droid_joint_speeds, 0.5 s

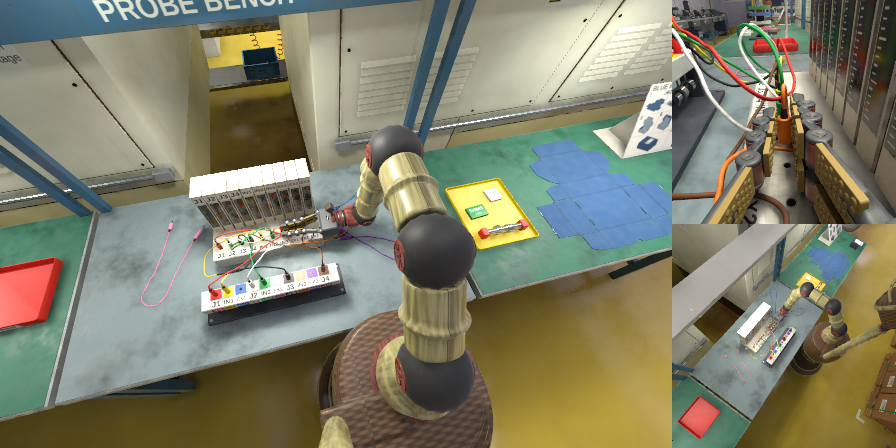R joints 5 43 41 85 87 84 10, 546 232 90, 6 99 -12, 100 -5 1, 12. Torso joints 245. Base. Camera 45 176 921, 50 -12 -86, -23 -97 0

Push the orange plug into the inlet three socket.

[0.01, -0.01, 0.00, 0.01, -0.02, 0.00, -0.01, 0.82, 0.000, 0.000, 0.000, 0.000]
